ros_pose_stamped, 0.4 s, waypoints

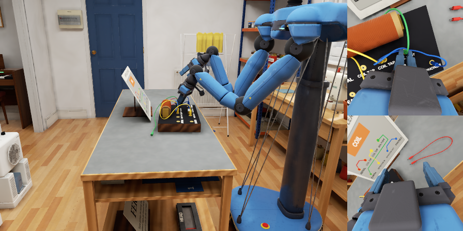R 525 -354 229, 72 -22 -66, -51 -81 -28, 94. L 571 -141 90, 40 -25 -88, -52 -86 1, 11. Base. Camera 622 1337 493, -1 -95 -31, -100 1 1
right_pose: {position: {x: 0.5252, y: -0.3536, z: 0.2288}, orientation: {x: -0.859, y: 0.307, z: -0.410, w: 0.019}}
right_gripper: {position: 0.0940}
left_pose: {position: {x: 0.5713, y: -0.1414, z: 0.0902}, orientation: {x: 0.935, y: -0.259, z: 0.234, w: 0.068}}
left_gripper: {position: 0.0106}
base: {forward: 0.0000, left: 0.0000, turn_left: 0.000}

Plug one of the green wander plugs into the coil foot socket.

right_pose: {position: {x: 0.5253, y: -0.3537, z: 0.2287}, orientation: {x: -0.859, y: 0.307, z: -0.410, w: 0.019}}
left_pose: {position: {x: 0.5715, y: -0.1414, z: 0.0813}, orientation: {x: 0.935, y: -0.259, z: 0.234, w: 0.068}}
left_gripper: {position: 0.0000}
base: {forward: 0.0000, left: 0.0001, turn_left: 0.000}
